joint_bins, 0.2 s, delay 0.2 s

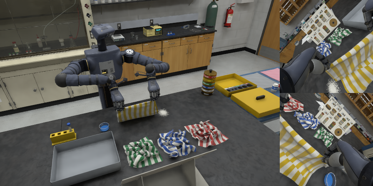R joints 98 26 -99 110 -127 77 -93, 551 -30 151, 8 0 -100, 100 5 8, 0, tips 16 39 126, 23 52 126, 4 51 127, -13 47 122, -28 49 110. L joints 65 50 -53 111 55 -78 37, 576 194 175, 8 -2 -100, -96 27 -8, 0, tips 14 -41 124, 20 -48 125, 4 -49 126, -13 -47 121, -28 -49 109. Torso joints 726. Base. Camera 1549 -281 899, -79 31 -52, 40 92 -5

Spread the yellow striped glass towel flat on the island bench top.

121 125 124 111 125 116 121 0 128 128 128 128 128 128 128 128 128 128 128 128 128 128 128 125 118 123 108 124 138 120 0 128 128 128 128 128 128 128 128 128 128 128 128 128 128 128 129 128 128 128
